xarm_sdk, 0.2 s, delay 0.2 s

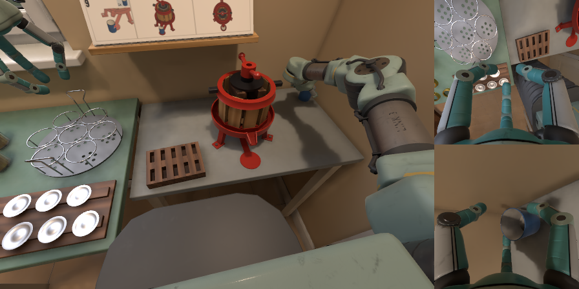R 715 -569 71, 41 -71 -58, -28 50 -82, 79, tips 0 -47 147, 41 24 146, -41 24 147. L 485 257 329, 6 -15 -99, 31 -94 16, 37, tips 0 27 146, 22 -13 146, -23 -13 146. Base. Head -11 51. Camera 101 -15 522, 61 -12 -78, -19 -98 0
right.set_servo_cartesian([714.6, -568.6, 71.1, -125.2, 0.1, -150.3])
right.set_gripper_position(472)
right.move_thumb(0.0, -47.4, 146.8)
right.move_index(41.1, 23.8, 146.5)
right.move_middle(-41.1, 23.9, 146.7)
left.set_servo_cartesian([484.6, 257.4, 329.1, 170.7, -0.4, 18.5])
left.set_gripper_position(221)
left.move_thumb(0.0, 27.2, 146.2)
left.move_index(22.5, -13.5, 146.1)
left.move_middle(-22.5, -13.1, 146.1)
base.move(0.0, 0.0, 0.0)
head.move(-11.2, 51.1)

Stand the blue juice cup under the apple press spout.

right.set_servo_cartesian([714.6, -567.6, 72.3, -125.2, 0.1, -150.3])
right.set_gripper_position(431)
right.move_thumb(0.0, -47.5, 146.7)
right.move_index(34.1, 19.8, 146.5)
right.move_middle(-33.1, 19.9, 146.7)
left.set_servo_cartesian([484.5, 257.5, 329.0, 170.6, -0.3, 18.5])
left.move_thumb(0.0, 27.7, 146.9)
left.move_index(22.3, -13.1, 146.0)
left.move_middle(-22.7, -13.1, 146.0)
